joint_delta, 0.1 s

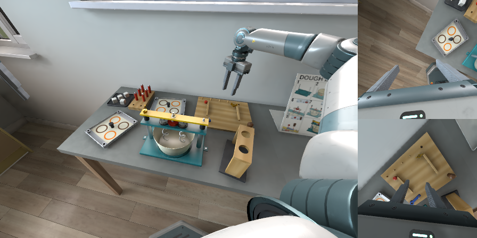R joints 114 62 -114 81 -78 89 -79, 621 -531 171, 0 1 -100, -99 -12 0, 56. L joints 118 44 -105 72 -72 100 -152, 679 386 312, 0 0 -100, 0 -100 0, 128. Torso joints 638. Base. Head -22 44. Camera 132 -32 567, 66 -27 -70, -37 -93 0

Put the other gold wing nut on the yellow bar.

R474508507444489490319500 B500500500 E501500
